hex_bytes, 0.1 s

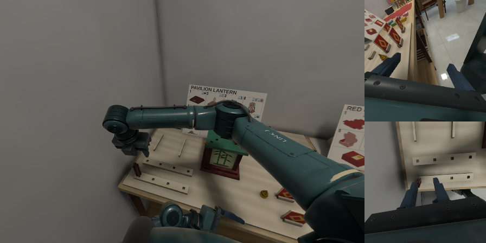R -161 416 332, 5 97 23, 99 -2 -13, 38. L 154 530 93, 90 39 -21, -41 55 -73, 110. Base. Camera 589, 0 62 79, 100 0 0

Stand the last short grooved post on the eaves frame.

7BA78586B7F580F883A19800800800800800800000800800800
